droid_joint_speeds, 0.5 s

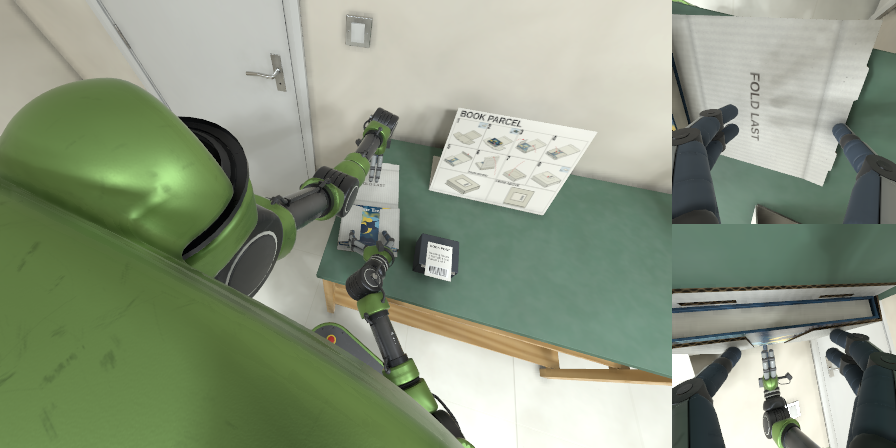R joints -60 0 92 -59 -61 -36, 446 209 47, 56 66 -50, -73 68 8, 96, tips 0 -57 145, 12 57 146, -12 55 147. L joints 13 43 45 -9 -64 -158, 701 371 35, -20 -13 -97, 81 53 -24, 104, tips 0 64 145, 12 -58 147, -12 -58 146. Torso joints 621. Base. Camera 80 42 809, 37 32 -87, 65 -76 0

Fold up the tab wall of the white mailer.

[0.00, 0.00, 0.00, 0.00, 0.00, 0.00, 0.26, 0.000, 0.000, 0.000, 0.000, 0.000, 0.000, 0.000, 0.000, 0.000, -0.01, -0.11, 0.19, -0.13, 0.22, 0.06, 0.26, 0.000, -0.001, -0.001, 0.000, 0.000, 0.000, 0.000, 0.000, 0.000, 0.000, 0.000, 0.000, 0.000]
